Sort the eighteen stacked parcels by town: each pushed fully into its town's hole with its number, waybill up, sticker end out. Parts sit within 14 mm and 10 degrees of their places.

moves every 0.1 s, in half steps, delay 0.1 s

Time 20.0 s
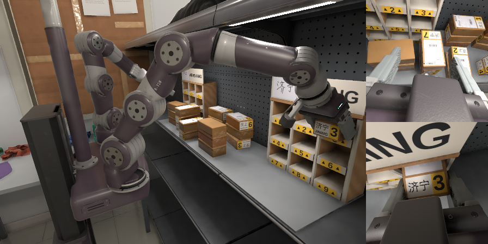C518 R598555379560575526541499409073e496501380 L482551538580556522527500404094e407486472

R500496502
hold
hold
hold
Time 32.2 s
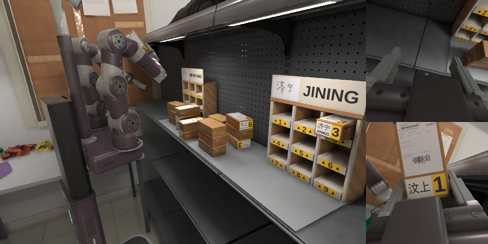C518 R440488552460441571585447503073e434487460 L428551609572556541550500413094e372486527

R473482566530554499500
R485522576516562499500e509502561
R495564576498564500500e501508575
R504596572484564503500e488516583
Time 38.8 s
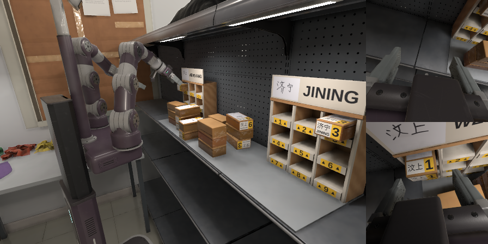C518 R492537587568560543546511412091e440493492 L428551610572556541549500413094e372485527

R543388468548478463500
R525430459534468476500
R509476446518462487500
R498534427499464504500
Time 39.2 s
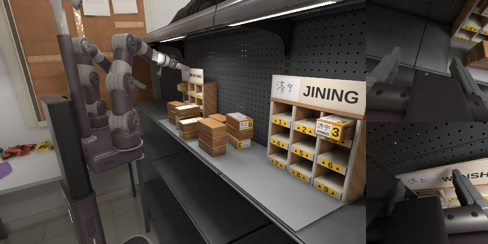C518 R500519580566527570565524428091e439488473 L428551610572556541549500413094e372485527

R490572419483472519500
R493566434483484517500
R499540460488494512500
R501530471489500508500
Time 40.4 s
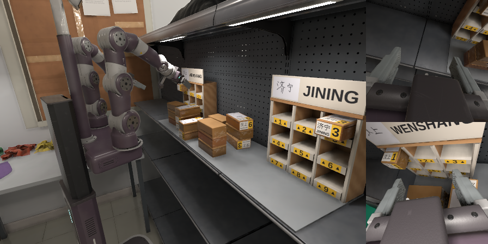C518 R499547547544562565569524431091e432485458 L428551610572556541550500413094e372485527

R513576366461526523500
R512570368461530521500
R505570377461532519500
R494576394461530521500
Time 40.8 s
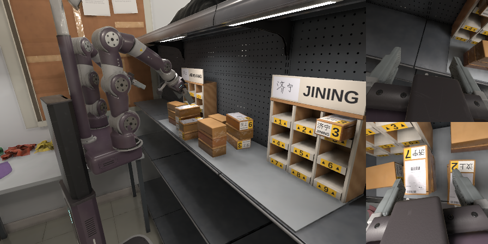C518 R502563519542583537550513415091e430485457 L428551609572556541550500413094e372485527

R486572421467522522500
R482562456477512518500
R487542482488506512500
R495516495
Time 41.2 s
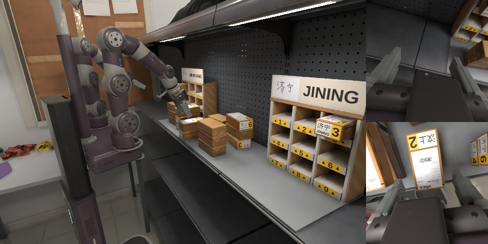C518 R499577505533593514537500407091e435485461 L428551609572556541550500413094e372485527

R498502498498500500500
hold
hold
hold
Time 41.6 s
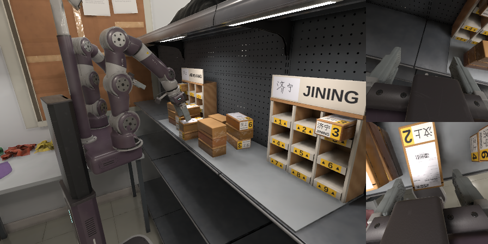C518 R498578504533594512537499407091e435485461 L428551609572556541550500413094e372485527

hold
hold
R500500502
hold
hold
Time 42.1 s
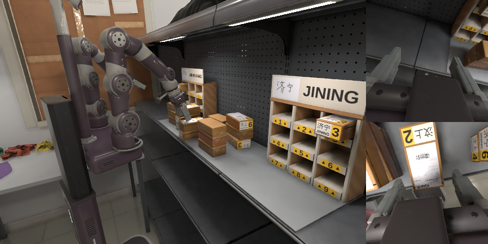C518 R499578505532594512537499407091e436485462 L428551609572556541550500413094e372485527

R500500500
hold
R500502500
R504510501
R509522505
R513534506
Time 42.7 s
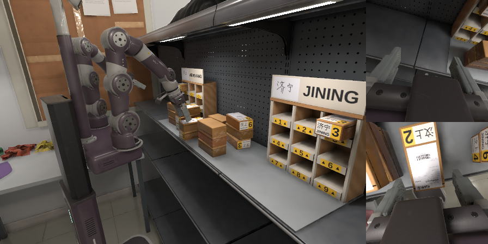C518 R499580505532594512537499407091e438485464 L428551609572556541550500413094e372485527

R516542507
R515544505
R513540504
R509530503
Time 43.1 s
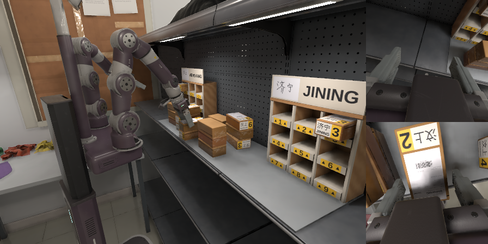C518 R503590507532594512537499407091e446487470 L428551609572556541550500413094e372485527

R504518501
R502508500
hold
hold
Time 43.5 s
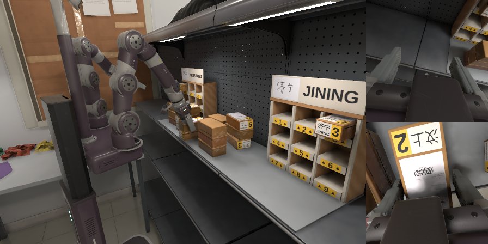C518 R504593507532594512537500407091e449488472 L428551609572556541550500413094e372485527

hold
hold
hold
R500498498
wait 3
R498500498500500500479
hold
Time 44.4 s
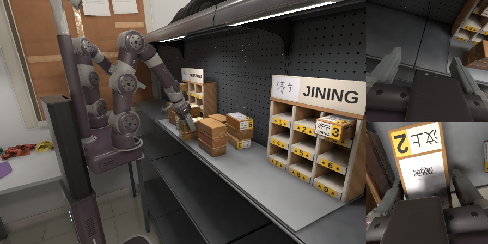C518 R504593507532594512537499407086e449488472 L428551609572556541550500413094e372485527

hold
hold
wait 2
R500478500 L512494486507510503500
R504454501502500498500 L527488471514524508500
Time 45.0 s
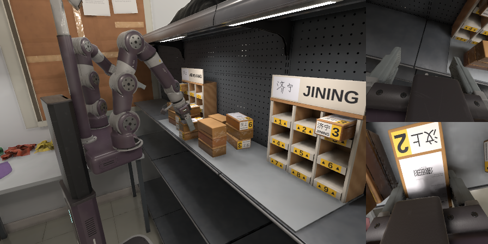C518 R504593507532594512537499407073e447487471 L428551609572556541549500413094e372485527

R525438514510498488500 L544480448523542514500
R547428526520496474500 L556474427530556519500
R567412535526492461500 L566470413536568520500
R575396536530488452500 L569468405542576519500
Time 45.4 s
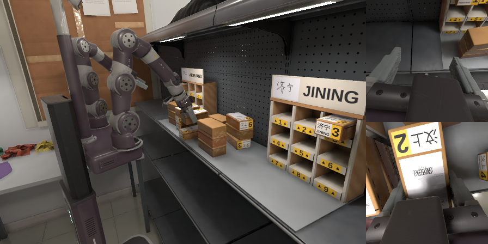C518 R511579512544587522540504408073e441486465 L439547597577559526516522404094e369486523

R564386529529482446500 L566468401546580518500
R543376525524474441500 L560468400545580516500
R509376529516464440500 L551468406543576513500
R480384536508454442500 L542470416541570511500
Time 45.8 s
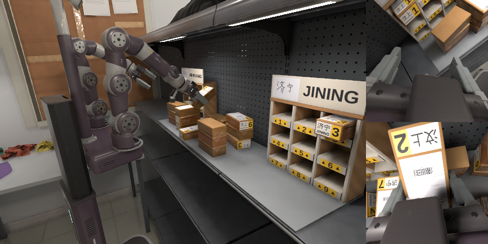C518 R522554518567558546556501417073e432485459 L453540576576565502459550424094e366486524

R455396557498444443500 L531476436532554507500
R440410575490440445500 L521484458519536503500
R438420590482438444500 L511490480509520503500
R445428595476438443500
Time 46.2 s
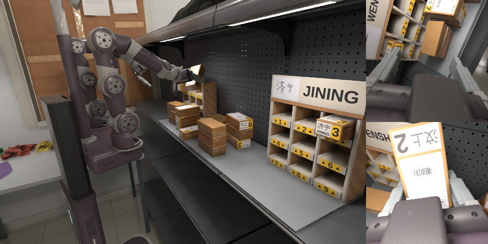C518 R512533531562532572579470446073e425486454 L459536564571570490434560454094e366486526

R467430593469440438500
R486442584465444437500 L500500500500500498500
R477492565461448450500
R457552542460452468500
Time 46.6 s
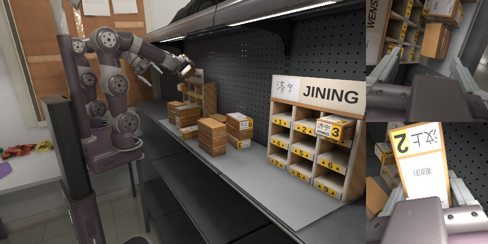C518 R506520550540529587569428492073e431485458 L459536564571570489434560456094e366485526

R441592522466458490500
R431610510469464507500
R426606505475470519500
R422594505482472523500
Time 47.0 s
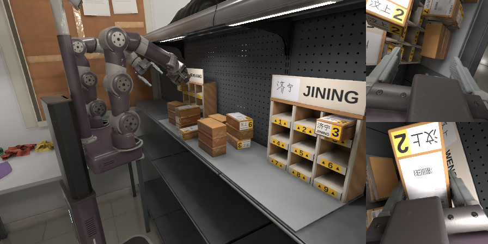C518 R493540554516549586562427530073e437485463 L459536564571570489434561456094e366486526

R434564505490478522500
R450538507493486517500
R472516505498492511500
R490504500
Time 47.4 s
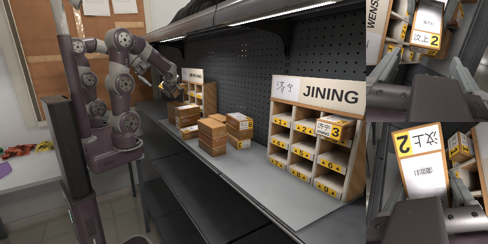C518 R480552556497556583566439544073e440485466 L459536564571570489434560456094e366485526

R498500498500500500500
hold
hold
hold
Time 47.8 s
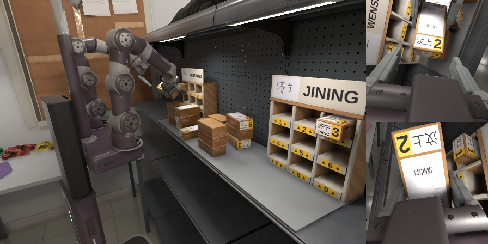C518 R480552556496556583566439544073e440485466 L459536564571570489434560456094e366485526

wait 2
L498498498
hold
L500498498
L500498498
hold
L502506500498502498497
L508518501491508495500
L520528501489508494500
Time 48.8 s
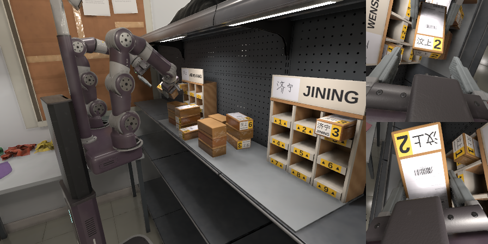C518 R480552556496556583566439544073e440485466 L460537564571569487434560456091e368485528

L532534496493506497500
L537536492498502498500
L539534489
L531528489
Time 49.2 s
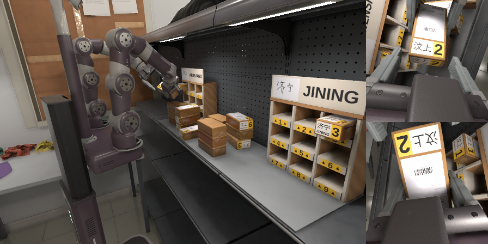C518 R480552556496556583566439544073e440485466 L467545563572567482433560455091e374485533

L519520493
L511512494
L504504497
hold
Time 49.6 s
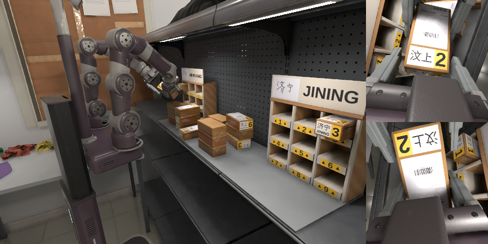C518 R480552556496556583566439544073e440485466 L471549562572567482433560455091e377485535

hold
hold
L498498498500500500479
hold
hold
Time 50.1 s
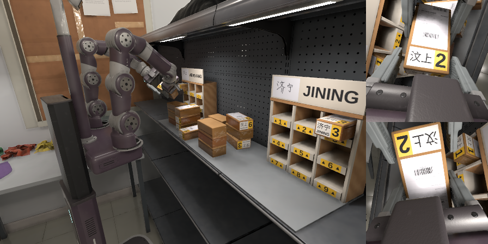C518 R480552556496556583566439544073e440485466 L471549562572567482434560455073e377485535

hold
hold
L498498498500500500496
hold
hold
R500498498500500500518
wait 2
L500498498
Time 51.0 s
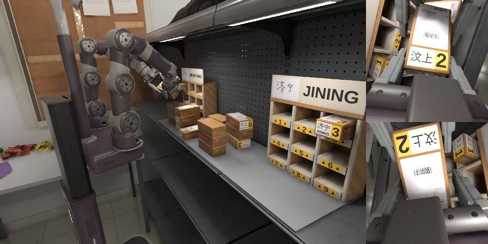C518 R480552556496556583566439544091e440485466 L471549562572567482434560455073e377485535

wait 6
R496500499
hold
R498498498
hold
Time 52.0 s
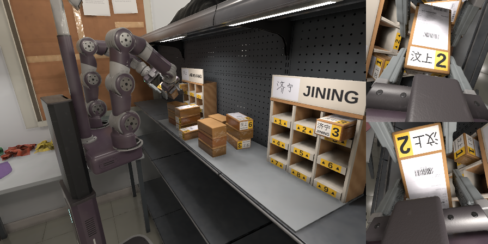C518 R480552556496556583566439544091e440485466 L471549562572567482434560455073e377485535

R499496496
R499490484
R500480467
R500470455
R501464449 L499496496500498500500
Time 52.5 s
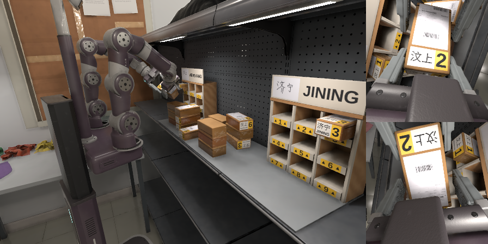C518 R480550551496556583566439544091e436485462 L471549562572567482433560455073e377485535

R511460447502504498500 L508496499493488497500
R527464447503512495500 L519494503487472494500
R556482450502520498500 L532494507476454492500
R575500454498524500500 L540494509465438488500
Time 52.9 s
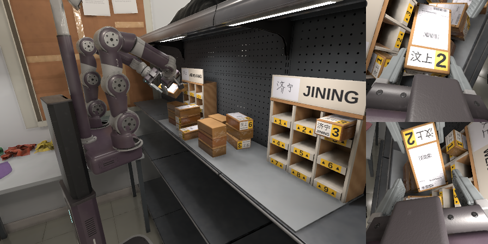C518 R485542540502555584567437539091e429485457 L474548562576564488442558442073e377485535

R571510467496522503500 L538498510459430487500
R553512481498516502500 L528502507455428487500
R527508491 L510506500458436489500
L497510492462446492500
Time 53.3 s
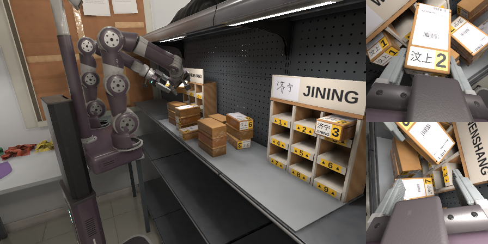C518 R498544534512556582573439531091e433485460 L482549564581557511486537408073e377485534

R498498498 L490512488466450494500
Re502500500 L490520488464450494500e495514497
L494526487464448492500e506516497
L507522495472460493500e523510502
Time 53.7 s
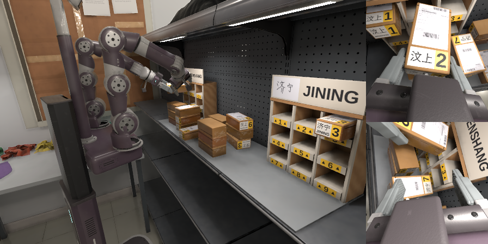C518 R498544534513556582573439530091e433485460 L480553562577558527525511404073e377487533

L528506509484476493500
L529500513493488495500
hold
hold
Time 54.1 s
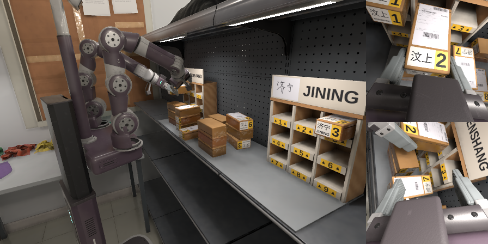C518 R499544534513556582573439530091e433485460 L485555563574559534542499409073e382488534

hold
hold
hold
L507498505500502502500
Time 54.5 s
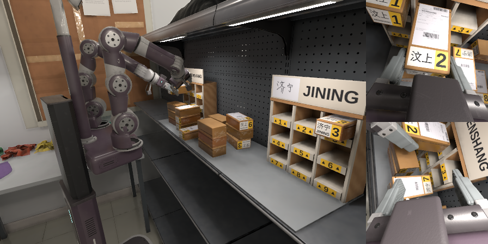C518 R498544534513556582573439530091e433485460 L485555563574558534542499409073e382488534

L514500508
L522500510
L531498515
L540496517
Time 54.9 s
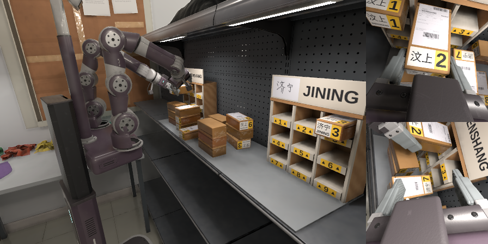C518 R498544534513556582573439530091e433485460 L489555565573559533541500409073e387488535

L546496520
L553496523
L553496523
L547498522
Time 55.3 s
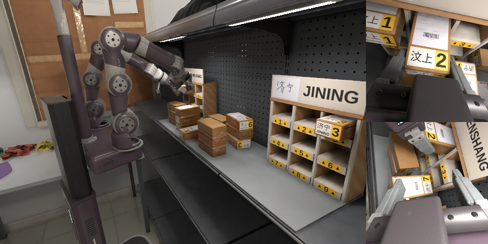C518 R498544534513556582573439530091e433485460 L500555570573560533541500409073e398490538

L538498518
L527498514
L516496507
L505496503
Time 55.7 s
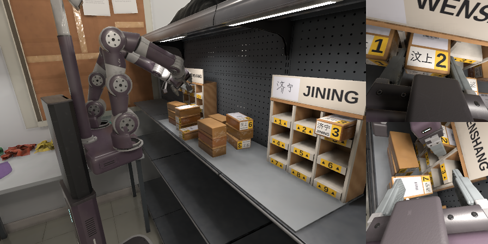C518 R499544534513556582573439530091e433485460 L508556573573559533541500409073e404492540

hold
hold
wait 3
L496494501
hold
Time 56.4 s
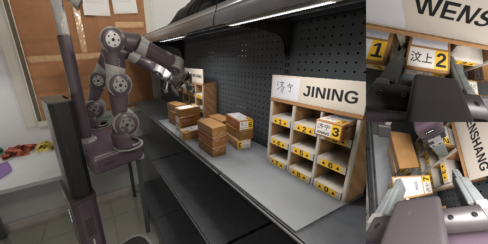C518 R498544534513556582573439530091e433485460 L508556574574559533541500409073e404492540

hold
hold
L498498498500500500510
L498498498500500500506
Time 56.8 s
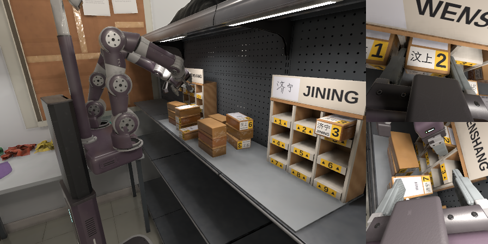C518 R498544534513556582573439530091e433485460 L508556574573559533541500409078e404492540

hold
hold
hold
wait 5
L480498491
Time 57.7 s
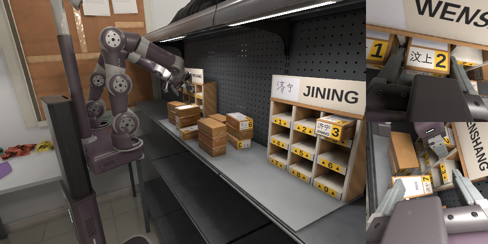C518 R498544534513556582573439530091e433485460 L508556574573559533541500409079e404492540

L462496482
L449496476
L443498473
L441500474504498501500
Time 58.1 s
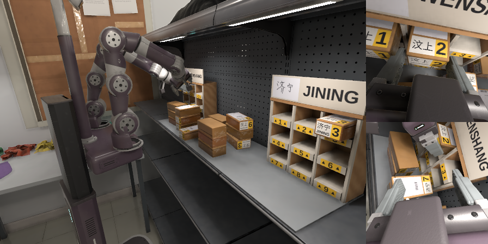C518 R498544534513556582573439530091e433485460 L500555570574559533541500409079e395489537

L447500473507498503500
L470500469500504502500
L495500468496510499500
L504500479496510499500
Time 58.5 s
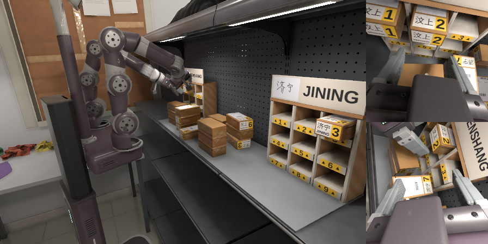C518 R498544534513556582573439530091e433485460 L492555564574559533539502408079e388489535

hold
hold
hold
B500499500
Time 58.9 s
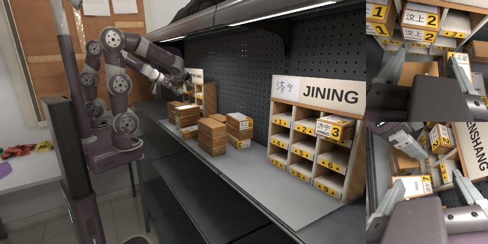C518 R498544534513556582573439530091e433485460 L493555562575559530536500407079e388488535

B497492496
B491478490
B485463484
B482454481
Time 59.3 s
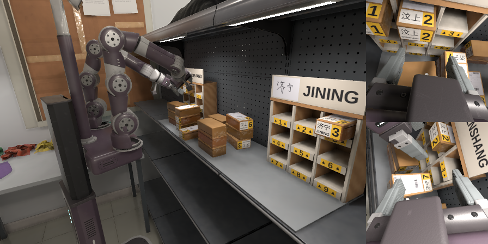C518 R500544528514557581573439530091e435485450 L495556556576559528535499406079e393488526

R504498479 B481451479
B482453480
B485462484
B491477490
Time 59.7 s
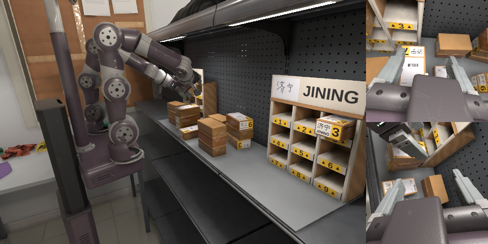C518 R511544496519555581575439524091e440485427 L507555525577559524529501404079e401488506

L492500514498500498500
hold
hold
hold
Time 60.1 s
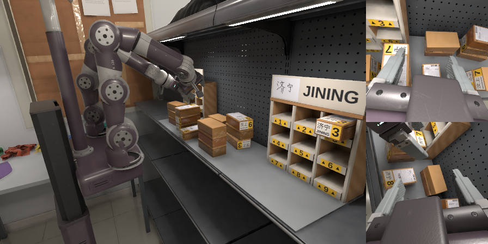C518 R511544494520556580575439524091e440485425 L507555523578559523528500404079e402489504

hold
hold
hold
hold
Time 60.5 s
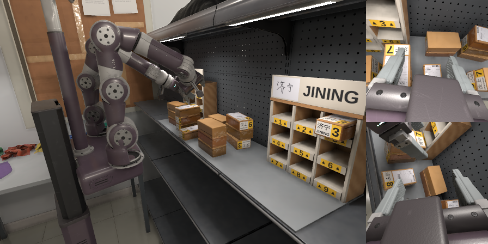C518 R512544493520556581576439524091e440485425 L508555521578559523528500404079e402489504

hold
hold
R493514509494496491500 L491498518504494499500
R487532519486492478500 L480498538506486501500
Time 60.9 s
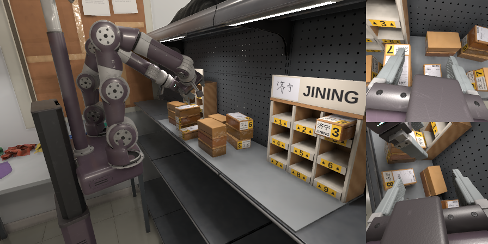C518 R511545494520556580575438524091e440485425 L508555522578559523528500404079e401489504

R479554532475484464500 L464498561505480503500
R473572543465476449500 L452500575503478504500
R468586548455470441500 L458502562498486500500
R465588545448464436500 L472502539494494499500
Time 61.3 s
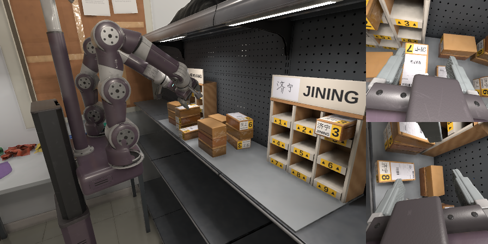C518 R507558501528564571549426547091e443485427 L500555535573559535541503409079e397488505

R460584529444460435500 L485502517494498499500
R455576512440458435500
R444562493439456440500
R438550480439454442500
